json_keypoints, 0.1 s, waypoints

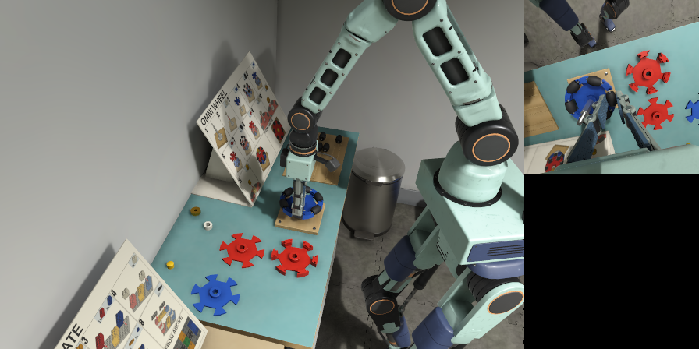R 390 -132 93, 1 1 -100, 38 92 1, 21. Base. Camera 603 796 996, -10 -76 -65, -99 12 0
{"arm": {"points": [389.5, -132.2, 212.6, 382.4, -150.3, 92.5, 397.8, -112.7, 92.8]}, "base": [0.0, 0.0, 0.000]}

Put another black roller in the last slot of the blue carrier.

{"arm": {"points": [389.6, -133.4, 198.6, 386.0, -142.8, 78.6, 393.7, -124.3, 78.6]}, "base": [0.1, 0.0, 0.000]}
